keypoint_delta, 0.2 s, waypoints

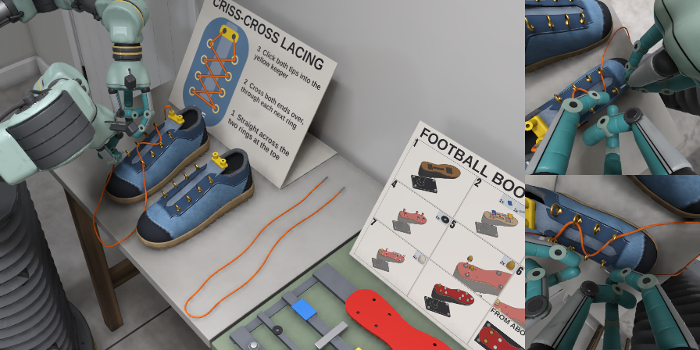R -308 905 1000, 21 93 31, -68 37 -63, 7, tips 0 24 113, 6 1 144, -5 1 144. L -280 881 1042, -2 88 -48, -72 -34 -60, 21, tips 0 -28 101, 12 -7 146, -12 -7 146. Base. Camera 1000, 0 70 72, 100 0 0

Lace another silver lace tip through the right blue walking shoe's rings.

R501500499504498504495503495t500500499i485499492m516497490 L500500499503502503497499497t500500501i501500500m500500500 B500500500
